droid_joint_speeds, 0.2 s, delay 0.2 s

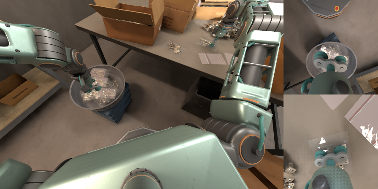R joints 118 37 -28 34 -42 -76 -41, 583 -657 812, 0 1 -100, -61 79 0, 0. L joints 148 17 39 124 38 -32 7, 429 156 801, 0 0 -100, 0 100 0, 40. Torso joints 433. Camera 112 -15 1216, 47 -13 -87, -27 -96 0

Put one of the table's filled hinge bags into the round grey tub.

[0.37, -0.14, -0.20, 0.24, -0.14, -0.07, 0.14, 1.00, 0.02, 0.03, -0.01, 0.03, 0.00, 0.02, 0.00, 0.00, 0.001]
